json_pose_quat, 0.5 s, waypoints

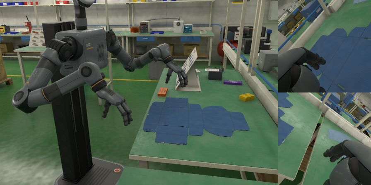R 450 -364 971, 0 0 -100, 100 0 0, 96, tips 17 -13 122, 29 106 123, 6 107 125, -18 107 121. L 536 231 943, 0 -2 -100, -97 25 -1, 96, tips 17 13 122, 29 -106 123, 6 -107 125, -18 -107 121. Base. Camera 901 -1140 1413, -38 86 -35, 92 40 -2
{"right": {"position": [0.450, -0.364, 0.971], "rotation": [0.000, 0.707, 0.707, 0.000], "gripper": 0.096, "thumb": [0.017, -0.013, 0.122], "index": [0.029, 0.106, 0.123], "middle": [0.006, 0.107, 0.125], "ring": [-0.018, 0.107, 0.121]}, "left": {"position": [0.536, 0.231, 0.943], "rotation": [0.007, 0.611, -0.792, 0.010], "gripper": 0.096, "thumb": [0.017, 0.013, 0.122], "index": [0.029, -0.106, 0.123], "middle": [0.006, -0.107, 0.125], "ring": [-0.018, -0.107, 0.121]}, "base": [0.000, 0.000, 0.000]}

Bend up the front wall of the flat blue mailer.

{"right": {"position": [0.450, -0.364, 0.970]}, "left": {"position": [0.534, 0.253, 0.932], "rotation": [-0.006, 0.610, -0.793, 0.005]}, "base": [0.000, 0.000, -0.001]}
